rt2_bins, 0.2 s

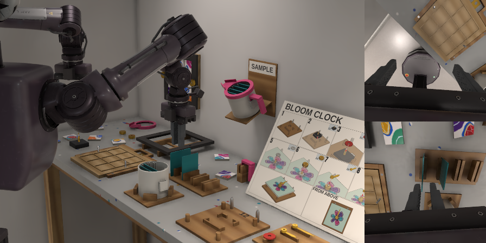R 497 -361 121, 0 0 -100, -54 -84 0, 17. L 513 -14 232, 0 0 -100, 0 -100 0, 110. Base. Camera -1056 -718 652, 94 21 -28, 21 -98 0

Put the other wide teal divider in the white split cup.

0 137 126 126 128 129 109 215 128 128 128 128 128 128 0 128 128 128
